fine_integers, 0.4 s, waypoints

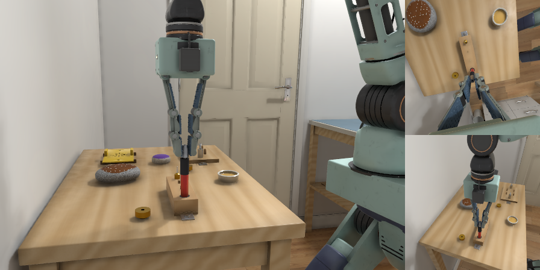R 502 -22 969, 0 1 -100, -99 11 0, 13. Base. Camera 679 531 1091, -35 -92 -18, -93 36 1
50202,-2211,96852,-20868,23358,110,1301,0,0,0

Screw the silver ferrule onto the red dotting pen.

50115,-2235,96846,-8541,30242,135,0,-1,-2,-1
